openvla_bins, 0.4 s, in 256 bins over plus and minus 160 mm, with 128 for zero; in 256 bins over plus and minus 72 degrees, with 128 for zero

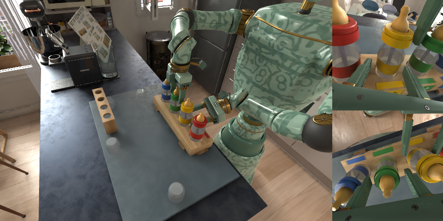R 44 -64 699, -4 72 69, 39 65 -65, 68. L 102 27 691, -94 33 9, -17 -69 71, 64. Base. Camera 572, 3 -72 -69

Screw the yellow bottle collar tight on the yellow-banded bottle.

128 128 128 131 71 73 158 117 130 126 128 128 128 91 128 128 128
